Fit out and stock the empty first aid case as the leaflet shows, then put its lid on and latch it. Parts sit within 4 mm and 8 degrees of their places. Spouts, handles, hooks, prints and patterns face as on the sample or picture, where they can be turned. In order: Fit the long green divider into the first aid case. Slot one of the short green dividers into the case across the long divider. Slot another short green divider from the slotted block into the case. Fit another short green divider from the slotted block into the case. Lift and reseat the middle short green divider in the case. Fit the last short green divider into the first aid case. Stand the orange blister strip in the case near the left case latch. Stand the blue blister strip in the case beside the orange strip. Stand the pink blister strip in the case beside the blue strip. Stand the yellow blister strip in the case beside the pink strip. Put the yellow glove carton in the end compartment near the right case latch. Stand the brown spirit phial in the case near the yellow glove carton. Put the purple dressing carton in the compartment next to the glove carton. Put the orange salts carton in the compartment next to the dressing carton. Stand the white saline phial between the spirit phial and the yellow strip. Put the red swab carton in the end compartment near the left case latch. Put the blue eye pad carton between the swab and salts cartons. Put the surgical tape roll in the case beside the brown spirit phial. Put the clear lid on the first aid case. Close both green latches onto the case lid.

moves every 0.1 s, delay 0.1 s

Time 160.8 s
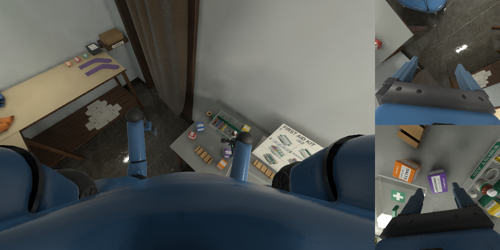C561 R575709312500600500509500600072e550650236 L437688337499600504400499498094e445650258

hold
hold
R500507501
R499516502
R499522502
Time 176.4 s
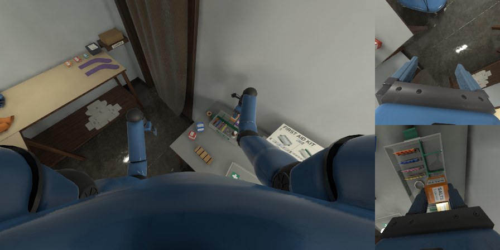C561 R594700379500600500567500574049e570632303 L437688336499600504400499498094e445650258

hold
hold
R500507499
R500515499
R501519499499500500500
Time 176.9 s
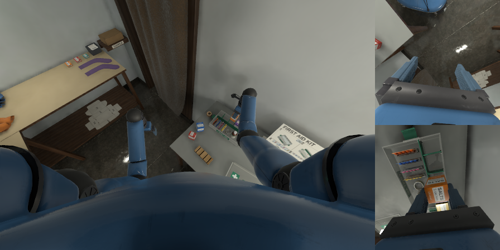C561 R594702379500600501567500574049e571632303 L437688336499600504400499498094e445650258

R501519499
R500516500
R499513500
R499514500
R500516499
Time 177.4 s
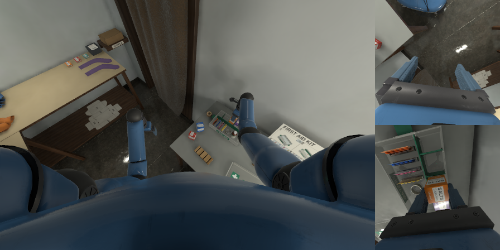C561 R594711379500600500567500574049e571630306 L437688336499600504400499498094e445650258

R500516500
R500514500
R500510500
R500505500
R500502500
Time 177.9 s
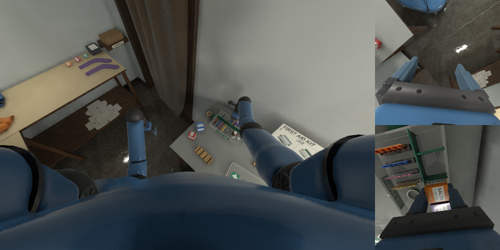C561 R594719379500600500567500574049e573626310 L437688336499600504400499498094e445650258

hold
hold
hold
R500500500500500501511
hold
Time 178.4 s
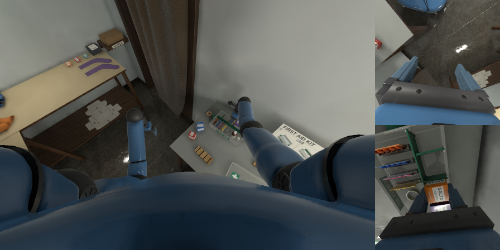C561 R594720379500600500567500574049e573625311 L437688337499600504400499498094e445650258

hold
hold
hold
hold
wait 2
R500498500
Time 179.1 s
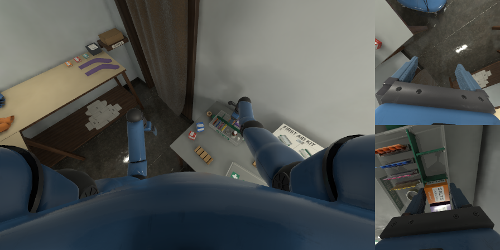C561 R594720379499600500567501574060e573625311 L437688336499600504400499498094e445650258

R500494500
R500488499
R501478497
R503471494500498500480
R509472485500494500500
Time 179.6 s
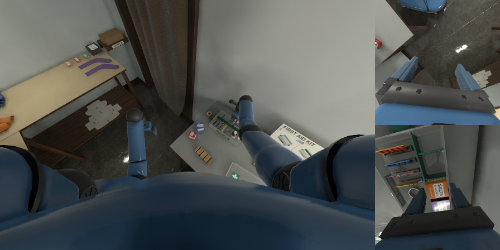C561 R594714379499600500567501574060e572629306 L437688336499600504400499498094e445650258

R515478473500490500500
R522487460500485500500
R527495451499481500500
R530499447499479500500
R531501446500478500500
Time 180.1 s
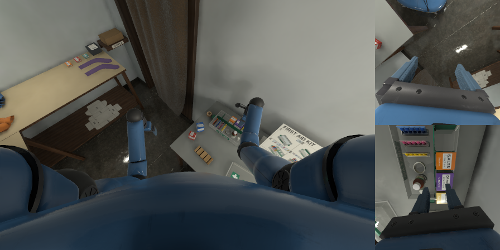C561 R603704362499600500549500587040e571640289 L437688336499600504400499498094e446650258

R531501445500478500500
R530500446500479499500
R530500446499479499500
R531501446499479500500
R532501446500480500500
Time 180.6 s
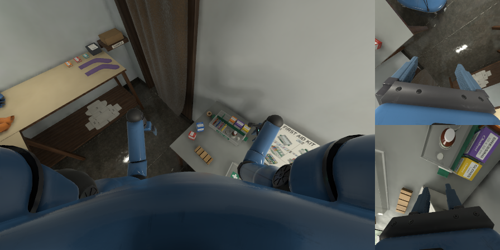C561 R620704332499600501509499600040e570647270 L437688337499600504400499498094e445650258

R532501446500481499500
R533501447499481499500
R534501448499481499500
R534501448499482500500
R534501448499482500500
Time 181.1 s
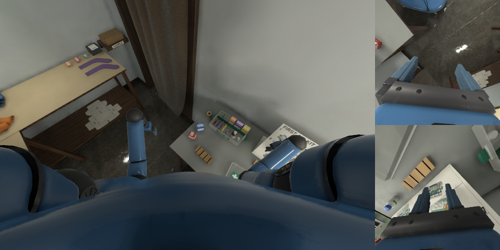C561 R638704302499600501472499596040e570649260 L437688337499600504400499498094e445650258

R535500448499482499500
R535500447500482499500
R534501448500482499500
R533502450499483499500
R528505457499486500500
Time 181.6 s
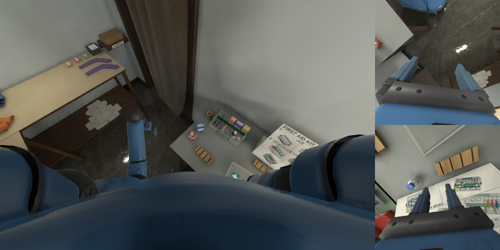C561 R656705273500600501441499581040e578647256 L437688336499600504400499498094e445650258

R522507467499489500500
R514507480499493499500
R507507490499497499500
R502504497500499500500
hold
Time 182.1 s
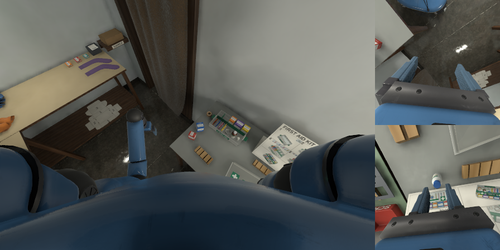C561 R665708258500600500428500569040e586645253 L437687337499600504400499498094e445650258

R500500500
hold
R500501500
R500506500
R500513500
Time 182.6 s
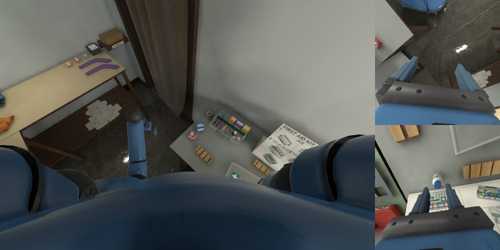C561 R666709258500600500428500569040e586645253 L437688337499600504400499498094e445650258

R500518500499500499500
R500521500
R500517500
R500510500
hold
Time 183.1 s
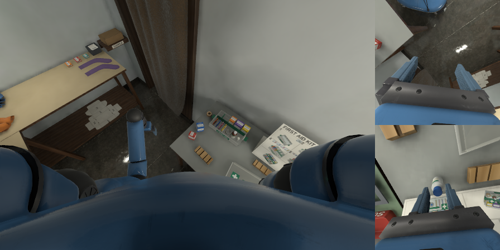C561 R666719258500600499428501569040e587645253 L437688336499600504400499498094e445650258

hold
R500500500500500500477
hold
hold
hold
hold
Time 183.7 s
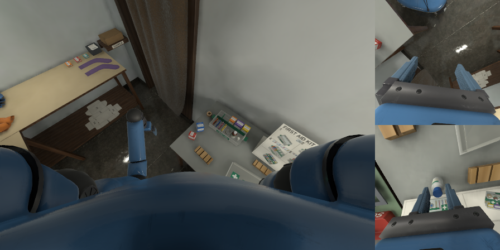C561 R666719258500600499428501569032e588644253 L437688336499600504400499498094e445650258

hold
hold
hold
R500499500500500500495
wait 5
R500494500
R500487500
R499476500
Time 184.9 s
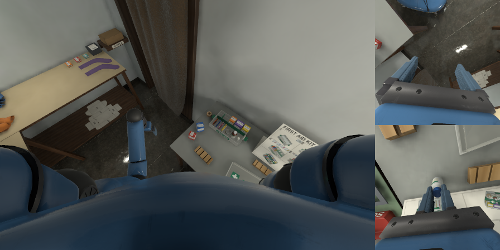C561 R666718258500600499428501569021e587645253 L437688336499600504400499498094e445650258

R499467500
R497463502500502500500
R494463507500505500500
R486470517500511501500
R478479527500518501500
